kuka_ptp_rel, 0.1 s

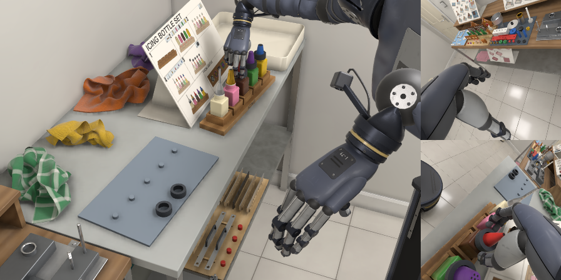R joints -43 50 58 56 97 -95 -114, 122 -681 130, 1 0 -100, 65 76 0, 47, tips 15 16 125, 24 78 126, 6 77 126, -10 40 66, -21 39 59. L joints 79 53 -58 124 63 -97 61, 497 202 437, 0 0 -100, -100 0 0, 96, tips 15 12 123, 21 -106 124, 4 -106 125, -13 -107 122, -28 -104 102. Torso joints 887. Camera 856 610 997, -34 -71 -62, -90 44 0

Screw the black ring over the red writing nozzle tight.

R: PTP_REL {A1 -0.09, A2 -0.07, A3 0.10, A4 0.11, A5 0.01, A6 -0.01, A7 0.01}
R: GRIP(36.3)
R: SET_thumb({thumb_x 0.0, thumb_y 2.9, thumb_z 0.0})
R: SET_index({index_x -0.5, index_y -3.1, index_z 0.0})
R: SET_middle({middle_x 0.0, middle_y -3.0, middle_z 0.0})
L: PTP_REL {A1 0.00, A2 0.09, A3 0.05, A4 0.12, A5 0.05, A6 -0.01, A7 0.03}
